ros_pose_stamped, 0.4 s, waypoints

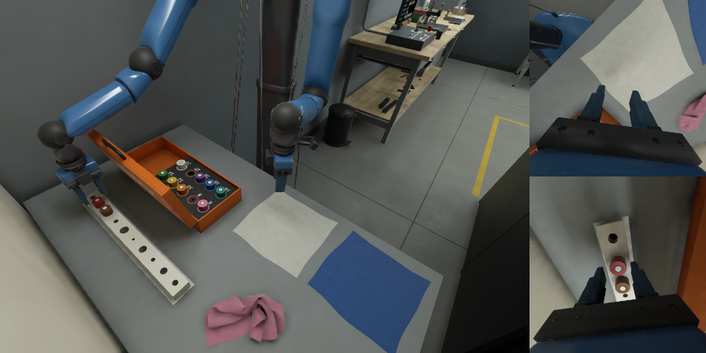R 631 -326 78, 2 5 -100, -96 30 -1, 45. L 396 210 152, 0 0 -100, 90 43 0, 45. Base. Camera 937 364 701, -68 -25 -69, -38 92 4
right_pose: {position: {x: 0.6308, y: -0.3260, z: 0.0779}, orientation: {x: -0.593, y: 0.805, z: 0.014, w: 0.024}}
right_gripper: {position: 0.0449}
left_pose: {position: {x: 0.3964, y: 0.2098, z: 0.1519}, orientation: {x: -0.536, y: -0.845, z: 0.000, w: 0.000}}
left_gripper: {position: 0.0448}
base: {forward: 0.0000, left: 0.0000, turn_left: 0.000}

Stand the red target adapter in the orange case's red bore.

right_pose: {position: {x: 0.6298, y: -0.3259, z: 0.0558}, orientation: {x: -0.597, y: 0.802, z: 0.017, w: 0.021}}
left_pose: {position: {x: 0.3963, y: 0.2098, z: 0.1519}, orientation: {x: -0.536, y: -0.845, z: 0.000, w: 0.000}}
base: {forward: 0.0000, left: 0.0001, turn_left: 0.001}
